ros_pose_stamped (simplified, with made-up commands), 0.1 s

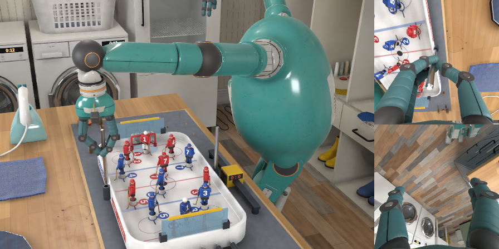R 310 -310 313, 1 0 -100, 0 100 0, 126, tips 0 -75 146, 12 74 147, -12 74 147. L 334 740 177, -4 -2 -100, 92 39 -5, 0, tips 0 6 145, 12 -5 146, -12 -4 146. Base. Camera -131 1643 718, 24 -87 -43, -96 -27 1
right_pose: {position: {x: 0.3101, y: -0.3096, z: 0.3129}, orientation: {x: 0.000, y: 1.000, z: 0.000, w: 0.006}}
right_gripper: {position: 0.1261}
right_thumb: {thumb_x: 0.0000, thumb_y: -0.0749, thumb_z: 0.1456}
right_index: {index_x: 0.0115, index_y: 0.0737, index_z: 0.1467}
right_middle: {middle_x: -0.0115, middle_y: 0.0737, middle_z: 0.1467}
left_pose: {position: {x: 0.3338, y: 0.7402, z: 0.1770}, orientation: {x: -0.554, y: -0.833, z: 0.019, w: 0.014}}
left_gripper: {position: 0.0000}
left_thumb: {thumb_x: 0.0000, thumb_y: 0.0060, thumb_z: 0.1451}
left_index: {index_x: 0.0115, index_y: -0.0047, index_z: 0.1460}
left_middle: {middle_x: -0.0115, middle_y: -0.0043, middle_z: 0.1461}
base: {forward: 0.0000, left: 0.0000, turn_left: 0.000}

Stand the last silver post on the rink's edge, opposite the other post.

right_pose: {position: {x: 0.3098, y: -0.3096, z: 0.3131}, orientation: {x: 0.000, y: 1.000, z: 0.000, w: 0.006}}
left_pose: {position: {x: 0.3347, y: 0.7405, z: 0.1740}, orientation: {x: -0.554, y: -0.833, z: 0.019, w: 0.013}}
left_thumb: {thumb_x: 0.0000, thumb_y: 0.0034, thumb_z: 0.1441}
left_index: {index_x: 0.0115, index_y: -0.0025, index_z: 0.1452}
left_middle: {middle_x: -0.0115, middle_y: -0.0023, middle_z: 0.1453}
